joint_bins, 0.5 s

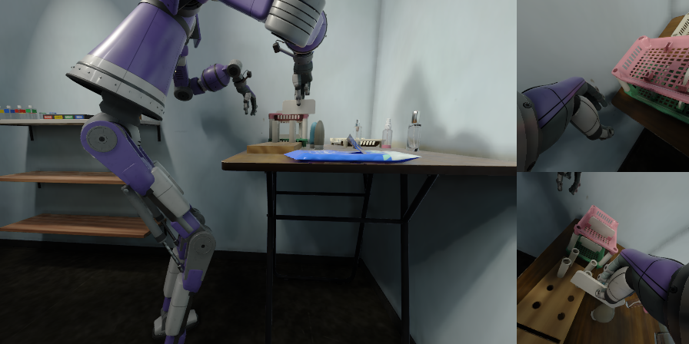R joints 67 45 -48 120 59 -72 8, 455 -85 920, 0 0 -100, 63 78 0, 0, tips 15 38 124, 24 53 125, 6 52 125, -11 43 56. L joints 33 58 -12 133 27 -98 70, 425 328 918, 0 0 -100, -82 -58 0, 43, tips 15 -18 124, 24 -75 126, 7 -76 125, -10 -40 66. Torso joints 436. Base. Camera -29 -830 806, 39 91 -16, 92 -40 0

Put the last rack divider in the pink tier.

168 91 127 77 131 109 125 0 128 128 128 128 128 128 128 128 128 128 128 128 128 128 128 128 128 128 128 114 128 128 128 128 128 128 128 128 128 128 128 128 128 128 128 128
